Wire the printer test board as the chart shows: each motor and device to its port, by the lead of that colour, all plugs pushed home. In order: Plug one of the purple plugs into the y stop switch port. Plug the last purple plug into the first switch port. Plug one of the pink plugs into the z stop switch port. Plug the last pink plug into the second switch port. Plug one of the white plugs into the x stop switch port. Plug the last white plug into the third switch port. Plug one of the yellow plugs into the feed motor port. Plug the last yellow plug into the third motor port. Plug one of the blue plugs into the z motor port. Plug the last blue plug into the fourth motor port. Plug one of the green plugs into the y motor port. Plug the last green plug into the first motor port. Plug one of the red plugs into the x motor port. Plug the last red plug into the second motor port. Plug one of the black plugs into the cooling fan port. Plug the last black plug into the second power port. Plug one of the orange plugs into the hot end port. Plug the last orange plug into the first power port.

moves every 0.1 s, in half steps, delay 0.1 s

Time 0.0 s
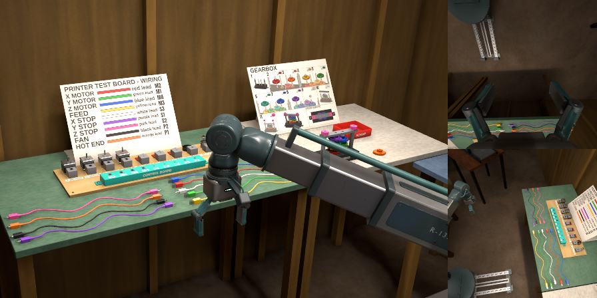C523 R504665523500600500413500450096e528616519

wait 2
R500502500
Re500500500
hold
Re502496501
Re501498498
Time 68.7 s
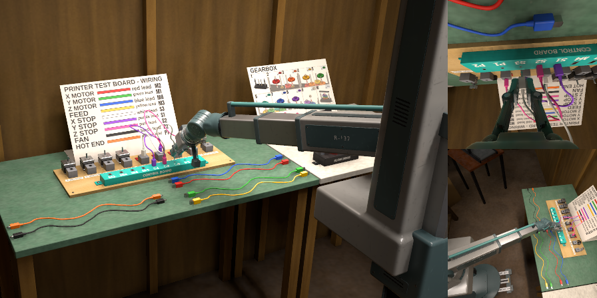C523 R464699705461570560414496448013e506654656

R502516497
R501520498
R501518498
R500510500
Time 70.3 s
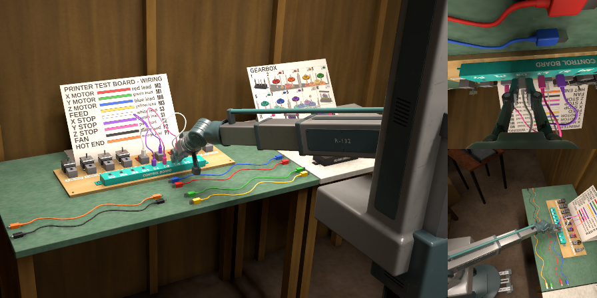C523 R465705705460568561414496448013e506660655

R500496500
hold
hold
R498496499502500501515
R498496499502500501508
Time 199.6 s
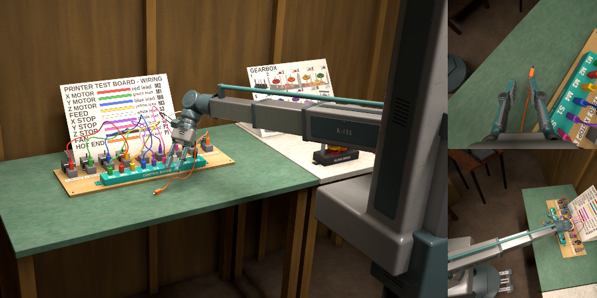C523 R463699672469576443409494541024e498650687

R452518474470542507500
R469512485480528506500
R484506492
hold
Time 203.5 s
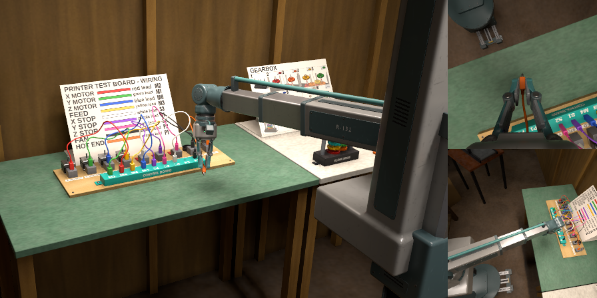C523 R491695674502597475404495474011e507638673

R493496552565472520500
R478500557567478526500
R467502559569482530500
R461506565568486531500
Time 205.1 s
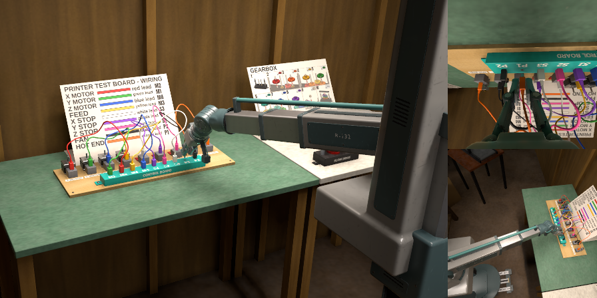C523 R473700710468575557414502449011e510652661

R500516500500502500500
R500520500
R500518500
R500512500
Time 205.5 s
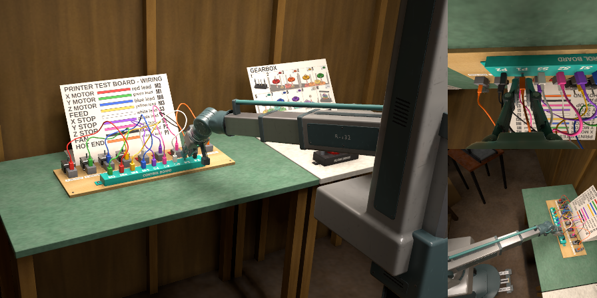C523 R473703710468575558414502450011e510654661

hold
hold
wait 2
R500510500
R500516500
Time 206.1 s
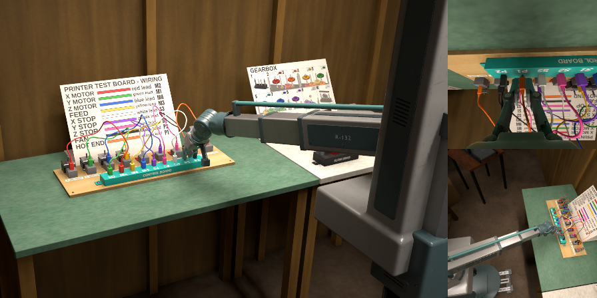C523 R473703710468575558414502450011e510655661

R499522502
R499526502
hold
hold
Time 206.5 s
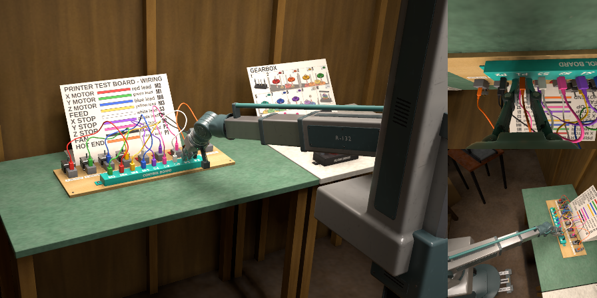C523 R473705710467574559414502450011e510657661

R499510502
R499504502
R499500502
R499498502
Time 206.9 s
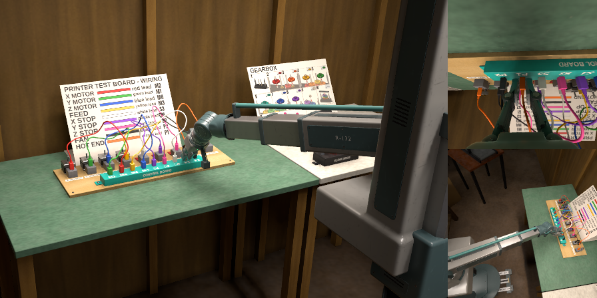C523 R473705710468575558414502450011e510657661

hold
hold
hold
R500498500502500501514
R500498500502500501508
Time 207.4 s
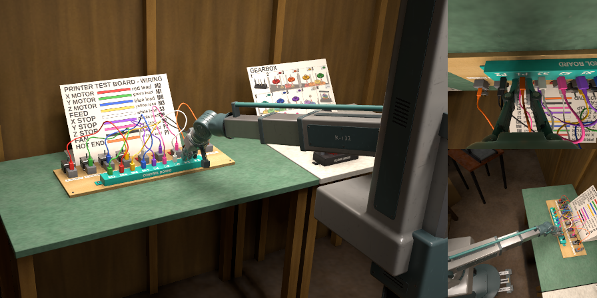C523 R473705710468575557413502450011e510656661

hold
hold
R501498498
R505488492
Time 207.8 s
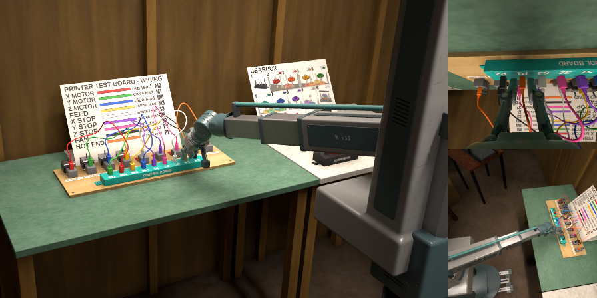C523 R473705710468575558413502450019e510656661

R511472479
R520450461
R530432446
R537414431
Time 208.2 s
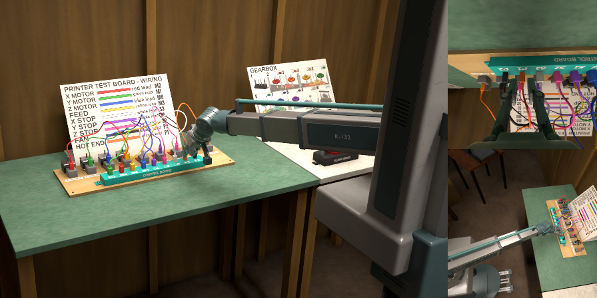C523 R476699706468575558413502450019e512653658

R538406418500500500540
R531412403498500499540
R521426393497500501540
R509446389497500501540
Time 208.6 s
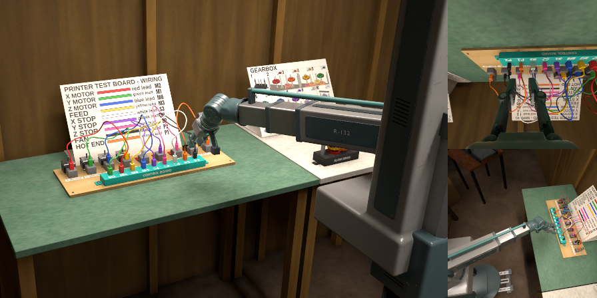C523 R482683690468575558414502450029e519639645

R502464397497500501540
R497478420497500501540
R495486445497500501534
R496492469
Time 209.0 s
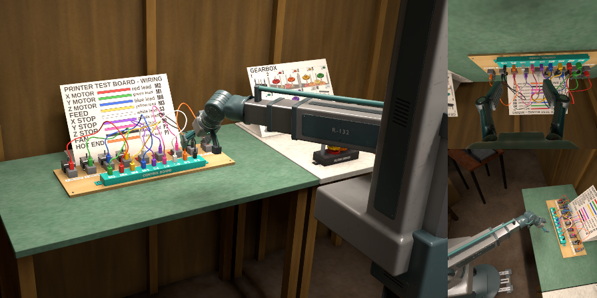C523 R482677673468576556413500450082e522632629

R499498487500500500500
hold
hold
hold
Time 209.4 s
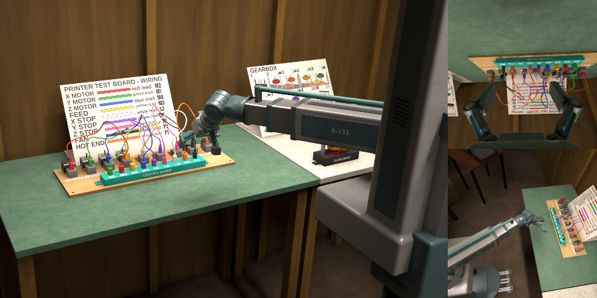C523 R482676671468576556413500450096e521631626

hold
hold
hold
hold
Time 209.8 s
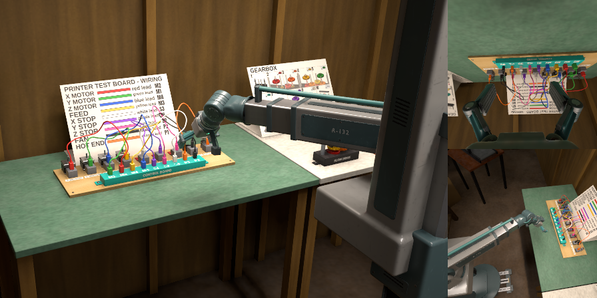C523 R482676671468576556413500450096e521631626

hold
hold
hold
hold
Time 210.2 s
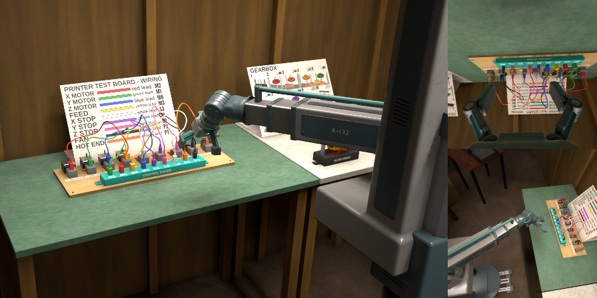C523 R482676671468576556413500450096e521631626

done
